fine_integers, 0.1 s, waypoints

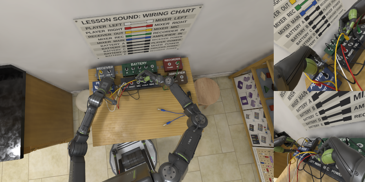R 592 -289 954, 4 89 -45, 100 -8 -6, 0, tips 15 40 124, 16 55 125, 7 45 65, -10 43 58, -22 41 53. L 632 -115 961, 23 -19 -95, -73 61 -30, 6, tips 15 -31 125, 16 -62 125, 6 -44 75, -10 -40 66, -21 -39 59. Base. Camera 314 -173 1965, 20 -8 -98, -38 -93 0
59154,-28920,95366,-16220,-14518,-9457,0,1526,3978,12400,1636,5538,12526,681,4484,6490,-991,4253,5808,-2174,4101,5270,63190,-11536,96087,-12605,27011,-4144,643,1513,-3130,12462,1555,-6181,12512,646,-4365,7467,-964,-4016,6635,-2126,-3862,5921,0,0,0

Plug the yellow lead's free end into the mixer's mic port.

59192,-28679,95114,-16207,-14651,-9401,0,1593,4535,12193,1728,4952,12325,661,4501,6345,-1006,4205,5711,-2145,4100,5278,60258,-12829,96063,-14124,26008,-4063,638,1527,-3129,12466,1550,-6196,12491,642,-4362,7473,-966,-4019,6652,-2101,-3863,5920,-21,4,2
